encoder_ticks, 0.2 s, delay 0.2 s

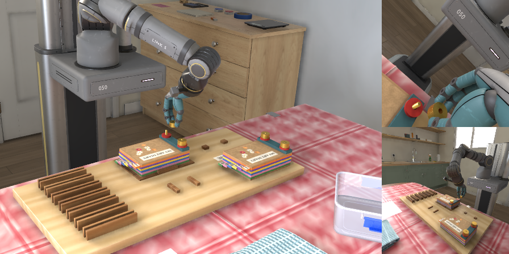R joints 29 70 57 76 -39 96 -146, 443 34 106, 0 0 -100, -100 5 0, 15, tips 13 26 104, 20 54 105, 6 53 105. Torso joints 564. Base. Camera 1417 -648 600, -73 56 -39, 59 81 4
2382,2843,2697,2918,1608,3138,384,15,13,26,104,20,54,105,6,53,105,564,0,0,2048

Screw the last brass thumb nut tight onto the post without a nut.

2410,2843,2685,2927,1596,3132,358,1,12,36,101,19,49,103,5,48,102,564,0,0,2048
